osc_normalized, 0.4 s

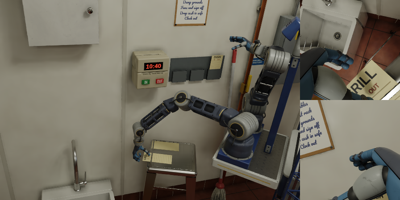R 424 -307 1446, 91 35 -21, 40 -84 37, 81, tips 13 -10 103, 18 89 104, 3 90 105, -11 90 102. L 737 158 758, -58 -25 -78, -71 -30 63, 67, tips 13 0 105, 20 -79 106, 6 -79 105, -9 -34 55. Camera 59 1446 1963, 40 -78 -48, -87 -48 6

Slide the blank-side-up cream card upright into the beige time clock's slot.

[0.000, 0.000, 0.000, 0.000, 0.000, 0.000, -1.00, 0.000, 0.000, 0.000, 0.000, 0.000, 0.000, 0.000, 0.000, 0.000, 0.000, 0.000, 0.000, 0.015, 0.005, -0.020, 0.034, -0.084, 0.012, -0.66, 0.000, 0.000, 0.000, 0.000, 0.000, 0.000, 0.000, 0.000, 0.000, 0.000, 0.000, 0.000]
